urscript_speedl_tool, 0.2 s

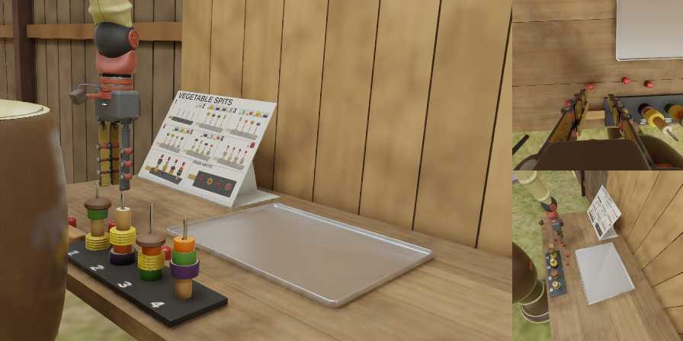R -271 250 1018, 1 100 -2, 72 -2 -69, 43. Base. Camera 372, 1 21 98, 100 -5 0

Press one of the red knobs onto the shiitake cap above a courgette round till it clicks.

speedl(in_tool([0.020, -0.085, 0.147, 0.00, 0.00, 0.00]), a=5)
rq_move(173)
set_base([0.000, 0.000, 0.00])
